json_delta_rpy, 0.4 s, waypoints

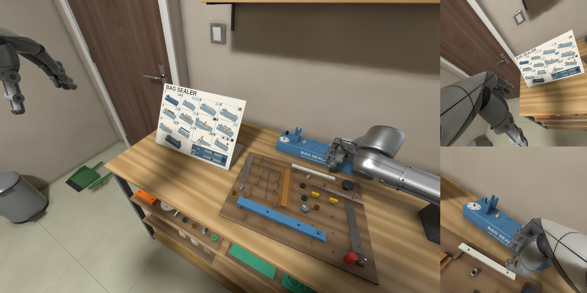R 644 -398 84, 8 12 -99, 94 -35 4, 23, tips 15 32 134, 25 71 135, 7 70 135, -11 43 71. L 472 399 414, 0 0 -100, -100 0 0, 104, tips 9 10 133, 25 -112 135, 6 -113 135, -11 -113 131. Base. Camera 139 5 568, 76 5 -65, 6 -100 0

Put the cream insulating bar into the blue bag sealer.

{"right": {"position": {"x": -5.8, "y": 17.5, "z": -35.0}, "rotation": {"roll": -5.5, "pitch": 1.0, "yaw": -0.7}, "grip": 0.24, "thumb": {"thumb_x": -0.1, "thumb_y": -1.5, "thumb_z": 0.0}, "index": {"index_x": 0.0, "index_y": 0.9, "index_z": 0.1}, "middle": {"middle_x": 0.0, "middle_y": 0.8, "middle_z": 0.1}, "ring": {"ring_x": 0.0, "ring_y": -0.1, "ring_z": 0.8}}, "left": {"rotation": {"roll": -0.1, "pitch": 0.0, "yaw": 0.0}}, "base": {"forward": 0.0, "left": -0.1, "turn_left": 0.0}}
